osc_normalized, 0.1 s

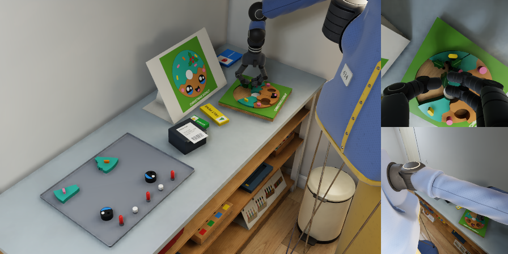R 150 -787 60, 1 -2 -100, -98 19 -1, 8, tips 0 -17 159, 15 14 160, -15 12 160. Camera 851 949 1276, -18 -76 -63, -98 22 1

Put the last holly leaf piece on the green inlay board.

[-0.006, 0.001, -0.012, 0.000, 0.000, 0.000, 1.00, 0.000, 0.000, 0.000, 0.000, 0.000, 0.000, 0.000, 0.000, 0.000]
